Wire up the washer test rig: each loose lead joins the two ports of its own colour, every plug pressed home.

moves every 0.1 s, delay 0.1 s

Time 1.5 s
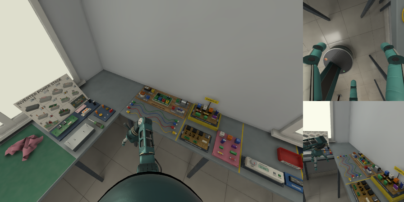C548 R475708347498600505597501523148t500416653i573542653m427542653e498644283

hold
R504490497503500504500t500506500i495497500m505497500
R509474492507500509500t500512500i490494500m510494500
R515462486511502515500t500511500i490494500m510494500
R519455482514505520500t500509500i491495500m509495500
R521454480516508522500t500506500i491495500m509495500
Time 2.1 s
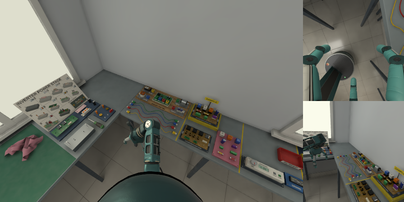C548 R479696343483597518597514521128t500427653i563536653m437536653e502647273

R522456480516511522500t500505500i491495500m509495500
R523461478515514521500t500505500i491495500m509495500
R526465476513516521500t500507500i491495500m509495500
R528474473510518519500t500508500i491495500m509495500
R529484472506520516500t500508500i490494500m510494500
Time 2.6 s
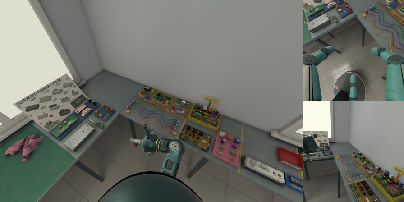C548 R491674332457575550588546507102t500437653i550529653m450529653e502652249

R521493480503516511500t500508500i490494500m510494500
R510498491501508505500t500508500i490494500m510494500
Rt500508500i490494500m510494500
Rt500508500i489494500m511494500
R500500501t500511500i489494500m511494500
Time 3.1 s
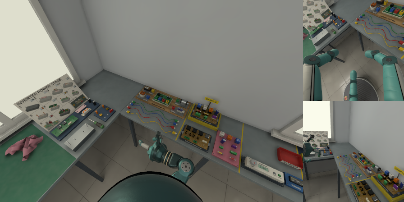C548 R498671326457567561582558494071t500450653i535520653m465520653e495651240

Rt500512500i489493500m511493500
Rt500513500i489494500m511494500
Rt500513499i494497499m506497499
Rt500513499i495497499m505497499
R500500500t500504499
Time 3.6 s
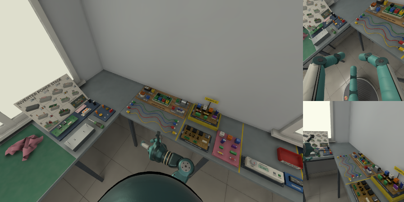C548 R498671326457567561582558494037t500468653i521512653m479512653e495651240

Rt500509497i485491494m515491494
Rt500502500i499500500m501500500
Rt500503501
Rt500501502 B500500501
Rt500503499i496498498m504498498 B500500510
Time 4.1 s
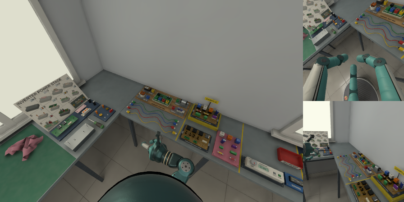C548 R498671326457567561582558494026t500476652i517510652m483510652e495651240

Rt500513493i482490490m518490490 B500500525
Rt500501500i502501501m498501501 B500500542
R499500500 B500500555
B500500564
B500500569
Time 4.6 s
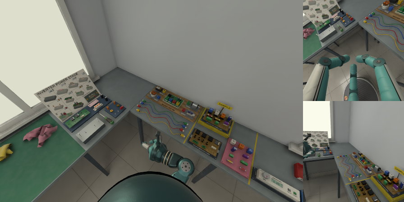C548 R498671326457567561582558494022t500479652i516509651m484509651e495651240

R499499500 B500500570
B500500566
R500500500 B500500558
B500500547
B500500533
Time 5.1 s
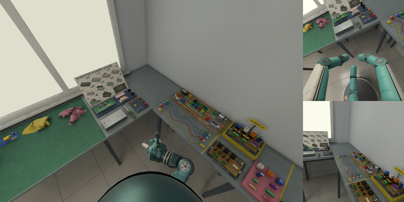C548 R498671326457567561582557494027t500478652i519511652m481511652e495651240

R501500500 B500500516
R502500500 B504500503
B512500498
B524500497
B535500497
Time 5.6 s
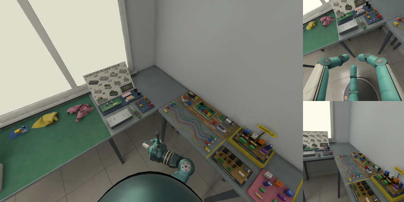C548 R498670326457567561582558494027t500478652i519511652m481511652e495651240

B546500497
B554500496
B560500496
B564500496
B567500496
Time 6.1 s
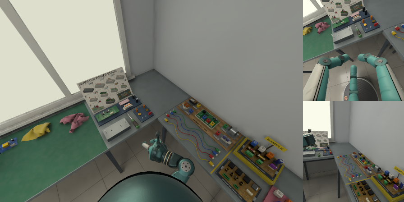C548 R498671326457567561582557494027t500478652i519511652m481511652e495651236

B566499495
B564499496
B561500498
B556500499
B548500497
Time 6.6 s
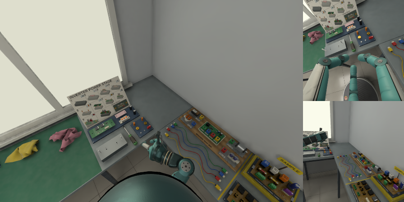C548 R498671325457567560582558493027t500478652i519511652m481511652e495651236

B538500497
B528500498
B516500499
hold
hold
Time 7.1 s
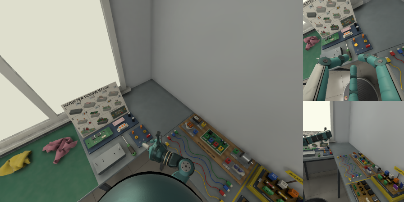C548 R498671325457567560582557493027t500478652i519511652m481511652e495651238

hold
hold
hold
hold
hold
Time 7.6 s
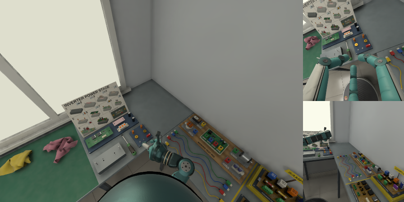C548 R498671326457567561582558494027t500478652i519511652m481511652e495651240

hold
hold
R500501499
R500506501e500506500
R500514501e500514500
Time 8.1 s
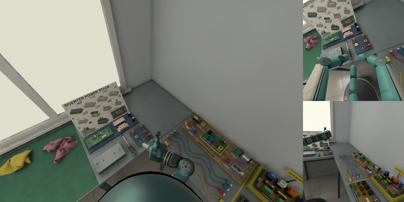C548 R498671326457567561582558494027t500478652i519511652m481511652e495651240

R500521500e500520500
R500526500e499521499
R500525500e500521500
R500521500e500521500
R500520500e500521500
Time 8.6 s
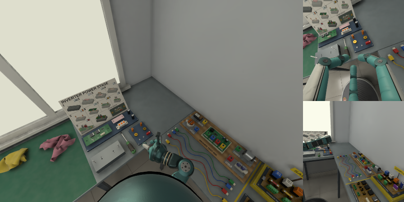C548 R498673326457567561582558494027t500478652i519511652m481511652e495650240

R500520500e500521500
R500517500e500521500
R500510500e500517501
hold
hold
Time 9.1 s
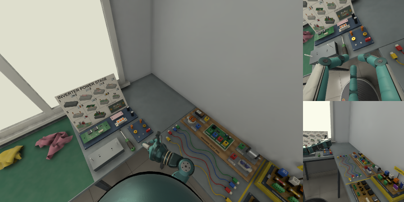C548 R498671326457567561582558493027t500478652i519511652m481511652e495651240

hold
hold
hold
B501500497
B505500489
R500500500 B510500477
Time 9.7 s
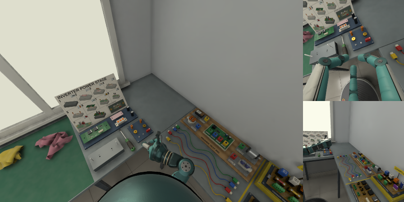C548 R498671326457567561582558494027t500478652i519511652m481511652e495651240

B515500464
R501501502 B519499453
B523499445
B526498438
R501500500 B529498431
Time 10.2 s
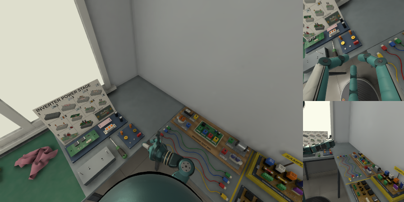C548 R499671326458567561582557493027t500478652i519511652m481511652e495651240

B531498427
B533498424
B533497421
B533497421
B532497425
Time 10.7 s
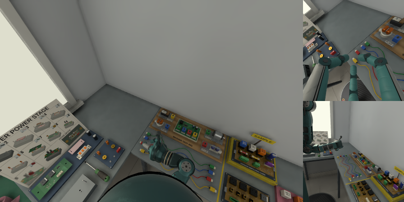C548 R499671326457567561582557493027t500478652i519511652m481511652e495651240

B530498430
B528498434
B525498441
B522498448
B518499459
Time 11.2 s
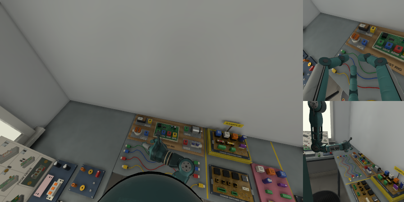C548 R499671326457567561582558494027t500478652i519511652m481511652e495651240

B513499470
B508499481
R499499499 B504499490
hold
R499500499
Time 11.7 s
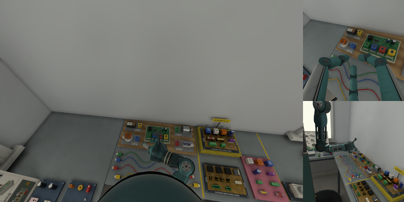C548 R499671326457567560581558494027t500478652i519511652m481511652e495651240

hold
hold
hold
R488505492499498501500 B500500500
R475511483498496502500
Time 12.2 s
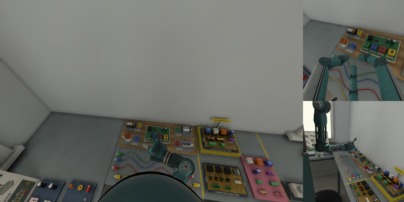C548 R498671326457567561582557494027t500478652i519511652m481511652e495651240

R466517477496492505500
R463521474493488508500
R463526472491486510500
R465529471490486511500
R468531471488486513500
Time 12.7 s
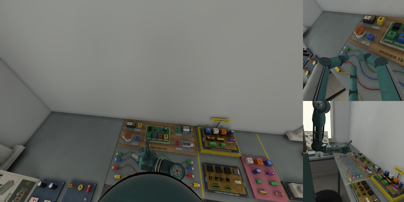C548 R481680314441567546575566501028t500478652i519511652m481511652e491650233

R471532471486487514500
R476531474486489513500
R480528478487491511500
R485524482489494507500
R490518487493497504500
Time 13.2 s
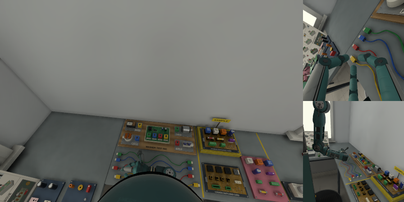C548 R465697298419557516557582498028t500478652i519511652m481511652e495651235

R495510492496499502500
hold
hold
hold
hold
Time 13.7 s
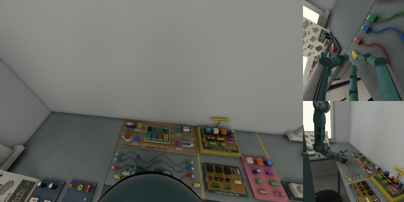C548 R462701294417554510554584493028t500478652i519511652m481511652e496651236

hold
R500501501
hold
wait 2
R486504501501498500500
R475508501501497500500
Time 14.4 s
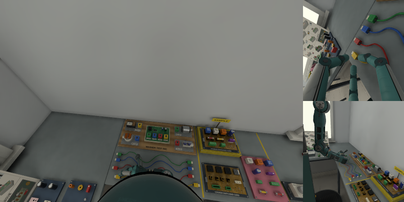C548 R462702294417555510554584493028t500478652i519511652m481511652e496651236

R479509501
R489509501
R495508501
R498507501
R499504500
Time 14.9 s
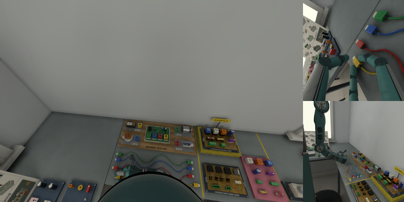C548 R454706295417555508554584496028t500478652i519511652m481511652e499651237

hold
hold
R500502500t500504500i496497500m504498500
R500503500
Rt500504500i496498500
R499502500t500504500i501500500m499501500
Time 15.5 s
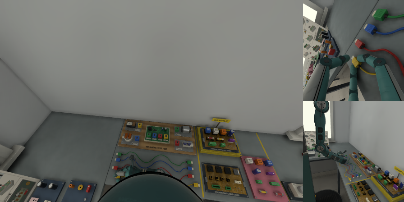C548 R454707295416554508554584496021t500481652i516509652m484509652e499651238

R499503500t500504500
Rt500504500
Rt500504500
R500502500t500502500
Rt500504498i494496497m505497498
